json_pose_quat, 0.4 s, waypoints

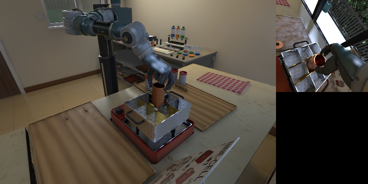R 619 -445 1001, -3 2 -100, 97 25 -3, 46, tips 17 14 125, 24 76 125, 6 74 125, -10 43 56, -22 42 51. Base. Camera 831 -929 1277, -47 72 -50, 84 54 -2
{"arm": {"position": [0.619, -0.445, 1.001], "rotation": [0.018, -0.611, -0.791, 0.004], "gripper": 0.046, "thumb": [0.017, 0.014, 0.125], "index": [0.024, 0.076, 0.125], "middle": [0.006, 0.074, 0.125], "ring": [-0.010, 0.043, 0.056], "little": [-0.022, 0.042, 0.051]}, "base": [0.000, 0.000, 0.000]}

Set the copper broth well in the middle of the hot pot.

{"arm": {"position": [0.617, -0.446, 0.942], "rotation": [0.017, -0.611, -0.791, 0.004], "gripper": 0.032, "thumb": [0.018, 0.040, 0.120], "index": [0.022, 0.063, 0.123], "middle": [0.006, 0.062, 0.122]}}
